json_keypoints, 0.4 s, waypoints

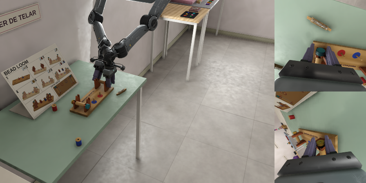R 600 -55 58, 70 2 -71, -71 -2 -70, 31. L 599 59 60, -1 0 -100, 100 1 -1, 41. Base. Camera 1778 797 952, -75 -35 -57, -43 90 1
{"right": {"points": [515.6, -57.5, 143.8, 617.9, -54.9, 76.2, 581.9, -55.8, 40.6]}, "left": {"points": [599.6, 58.7, 180.0, 629.3, 59.6, 59.9, 568.7, 58.7, 60.2]}, "base": [0.0, 0.0, 0.000]}

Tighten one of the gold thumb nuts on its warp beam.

{"right": {"points": [516.0, -57.5, 144.3, 607.5, -55.4, 66.1, 593.1, -55.8, 51.9]}, "left": {"points": [599.0, 59.1, 178.9, 609.0, 59.9, 58.9, 588.4, 59.6, 59.0]}, "base": [0.1, -0.2, -0.001]}
